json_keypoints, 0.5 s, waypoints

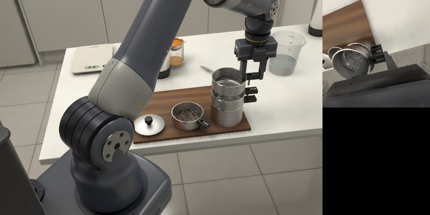R 602 -120 172, 0 0 -100, 61 -79 0, 45. Base. Camera -249 -374 769, 63 45 -64, 54 -84 -6
{"arm": {"points": [602.1, -120.3, 291.7, 581.7, -94.7, 171.7, 621.4, -146.1, 171.6]}, "base": [0.0, 0.0, 0.000]}

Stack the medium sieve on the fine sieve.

{"arm": {"points": [602.1, -120.2, 280.2, 584.5, -98.1, 160.3, 618.5, -142.1, 160.1]}}
